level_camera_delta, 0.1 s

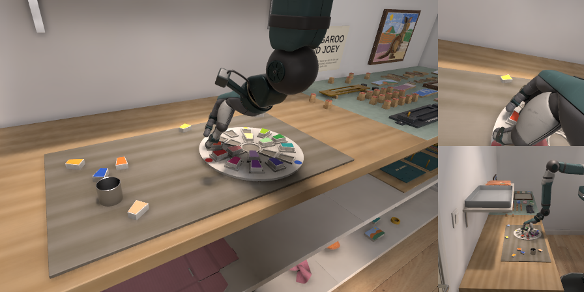R -11 258 511, -47 88 -3, -13 -3 99, 18, tips 15 24 125, 16 70 126, 7 44 74. Base. Camera 318, 2 48 88, 100 -4 0

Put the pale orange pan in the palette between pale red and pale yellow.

R467497441507463477499t500500500i500500500m500500500 B500500500
